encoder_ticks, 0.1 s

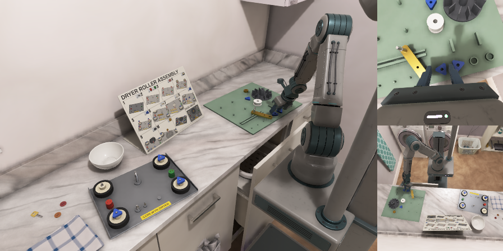R joints 59 31 9 125 -96 -12 62, 411 -348 44, 45 -13 -89, -27 -96 1, 43. Torso joints 605. Base. Camera -138 803 821, 60 -55 -59, -70 -72 -4
2720,2406,2145,3468,954,1916,2751,43,605,0,0,2048

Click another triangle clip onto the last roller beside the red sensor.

2738,2427,2167,3468,1044,1929,2652,43,605,0,0,2048
